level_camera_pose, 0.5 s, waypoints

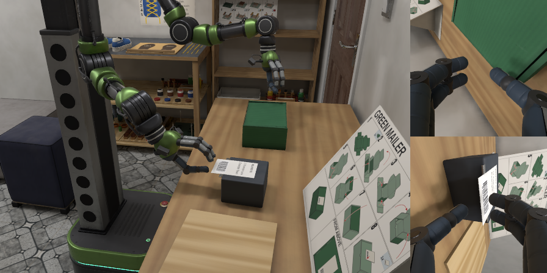R -3 498 851, 91 34 -25, 33 -94 -9, 26, tips 0 -22 145, 12 21 147, -12 22 147. L 260 422 1270, 17 65 -74, -13 76 64, 27, tips 0 23 146, 12 -21 147, -12 -21 146. Base. Camera 1378, -1 44 90, 100 1 0
R499625463591534475533406491026t500500500i500500500m500500500 L565606567517565426487576564027t500500500i500500500m500500500 B500500500

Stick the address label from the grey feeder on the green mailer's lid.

R505625461591534475533406491026i500500499 Lt500501500
